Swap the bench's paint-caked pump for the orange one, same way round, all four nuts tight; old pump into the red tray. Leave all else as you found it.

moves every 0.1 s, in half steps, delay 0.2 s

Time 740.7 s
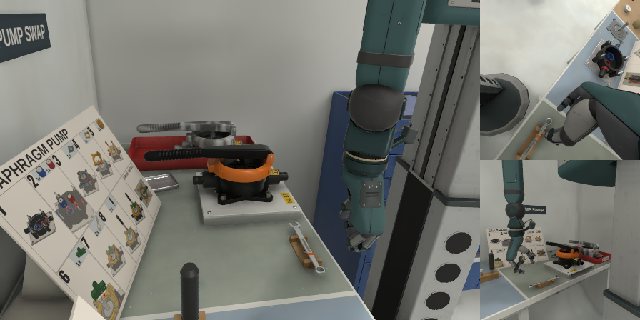C523 R552582379495580559506560420028t515518624i515576626m506543574e554435378

R514442524502516498500
R508470512
hold
hold
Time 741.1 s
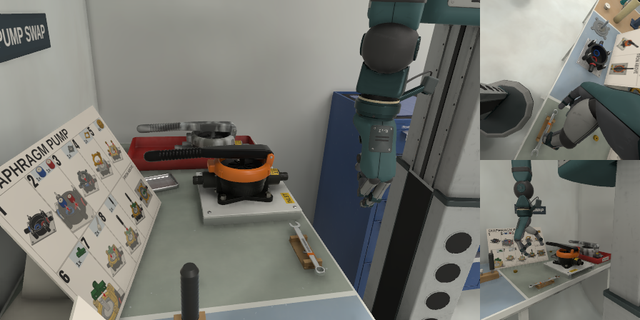C523 R557564386504580559494560420039t515510624i515584626m506543574e556417384

hold
hold
hold
hold
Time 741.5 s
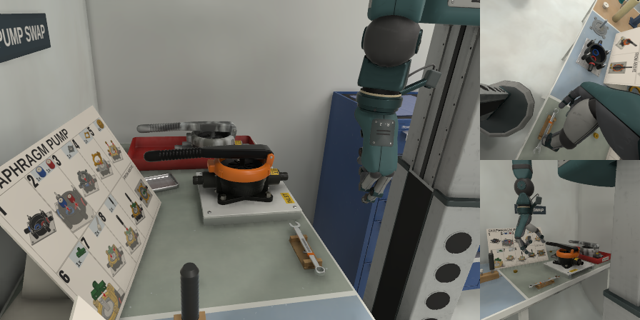C523 R558563386505580560493560420041t515509624i515585626m506543574e556416384

hold
hold
hold
hold
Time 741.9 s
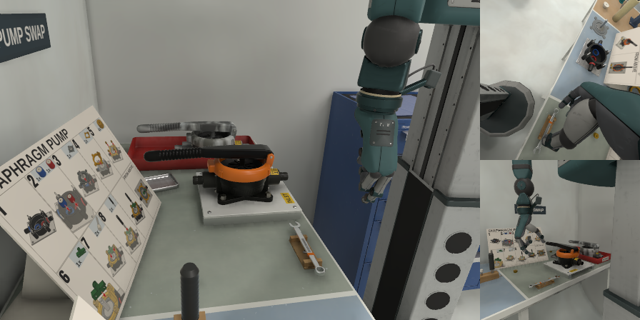C523 R558563386505580560494560420041t515509624i515585626m506543574e556416384

hold
hold
hold
hold
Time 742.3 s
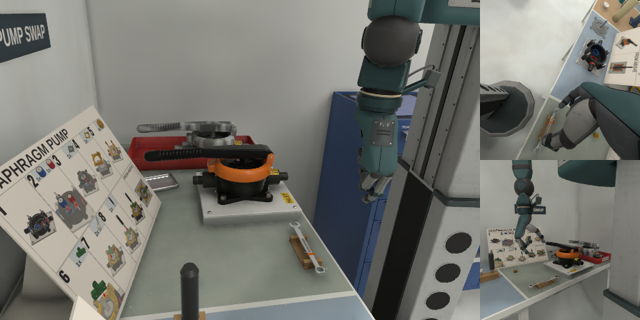C523 R558563386505580560494560420041t515509624i515585626m506543574e556416384

done
